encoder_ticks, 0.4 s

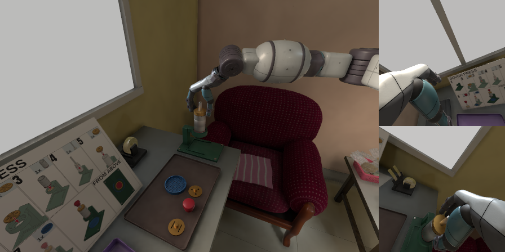R joints 136 105 -112 111 59 -65 44, 528 -712 221, -1 -1 -100, 85 -53 -1, 65, tips 21 15 153, 33 100 154, 9 100 154. L joints 118 20 -65 95 60 -103 64, 760 -53 504, 0 0 -100, -100 0 0, 119, tips 22 14 152, 30 -130 154, 6 -130 154. Torso joints 475. Camera 473 1 584, 12 -84 -53, -99 -14 -1
3601,3248,771,3310,2725,1313,2546,65,21,15,153,33,100,154,9,100,154,3390,2278,1303,3123,2729,881,2779,119,22,14,152,30,-130,154,6,-130,154,475

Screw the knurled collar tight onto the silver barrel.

3580,3251,797,3206,3064,1425,1962,65,21,14,153,33,101,154,9,101,154,3391,2277,1303,3123,2729,880,2779,119,22,14,152,30,-130,154,6,-130,154,475
